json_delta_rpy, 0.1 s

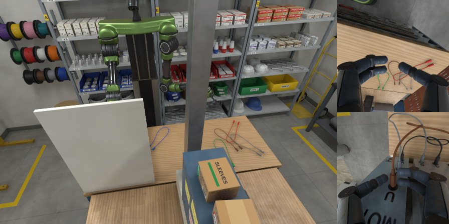R 735 -359 262, 11 -26 -96, -10 96 -27, 17, tips 0 -18 130, 12 16 130, -12 16 130. L 303 518 152, 22 4 -97, -17 99 0, 21, tips 0 20 130, 12 -18 130, -12 -19 130. Base. Camera 1506 30 1113, -78 9 -63, 14 99 -3

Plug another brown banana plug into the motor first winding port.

{"right": {"grip": 0.12, "thumb": {"thumb_x": 0.0, "thumb_y": 2.4, "thumb_z": -0.2}, "middle": {"middle_x": 0.0, "middle_y": -1.4, "middle_z": -0.3}}}
